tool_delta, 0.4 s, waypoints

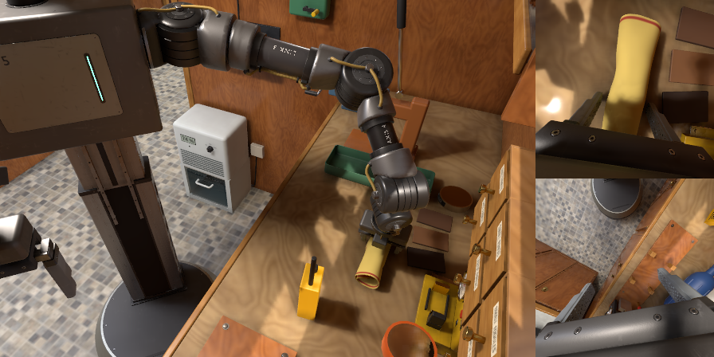R -314 416 230, 0 100 0, 95 0 32, 110. L 287 762 580, 16 94 30, 88 0 -47, 76. Camera 785, 0 68 73, 100 1 0

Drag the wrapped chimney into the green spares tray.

R500500500500500500500 L500500501500500500468
